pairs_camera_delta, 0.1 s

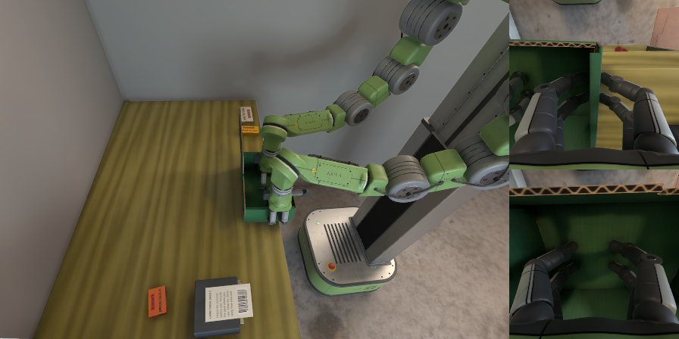R 41 41 953, -8 65 75, 8 76 -65, 45, tips 18 -31 147, 18 30 147, -18 30 146, -18 -31 147. L 67 151 834, -7 64 76, 7 76 -64, 13, tips 18 14 143, 18 -15 143, -18 -15 144, -18 14 143. Base. Camera 1546, 7 -65 -76

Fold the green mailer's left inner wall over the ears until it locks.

R: position x=+4 y=+9 z=+18 rotation rx=+0.3 ry=+0.7 rz=-0.5 grip=-15 thumb thumb_x=+0 thumb_y=-1 thumb_z=+0 index index_x=+0 index_y=-7 index_z=+0 middle middle_x=+0 middle_y=+0 middle_z=+0 ring ring_x=+0 ring_y=+1 ring_z=+1 | L: position x=-1 y=+1 z=+1 rotation rx=+0.0 ry=+0.1 rz=-0.1 grip=+7 thumb thumb_x=+0 thumb_y=+5 thumb_z=+2 index index_x=+0 index_y=-5 index_z=+2 middle middle_x=+0 middle_y=-5 middle_z=+2 ring ring_x=+0 ring_y=+6 ring_z=+2 | base forward=+0 left=+0 turn_left=+0.0
